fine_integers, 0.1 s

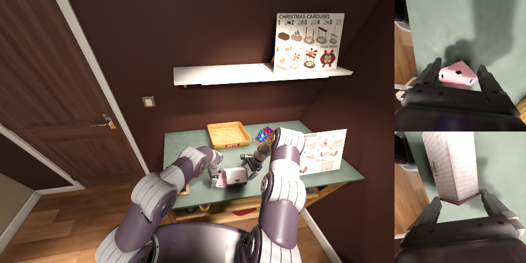R 481 -308 89, -3 20 -98, 99 15 1, 94. L 448 -82 50, -2 3 -100, 99 15 -2, 85. Base. Camera 23 3 860, 73 2 -68, 2 -100 0
48074,-30757,8894,-19368,-22655,-2094,9400,44793,-8163,4987,-20267,-23538,-153,8489,0,0,0

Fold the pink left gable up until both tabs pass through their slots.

47840,-30564,7928,-19300,-22591,-1998,9368,45084,-9396,6026,-20381,-23705,34,8356,-2,20,5
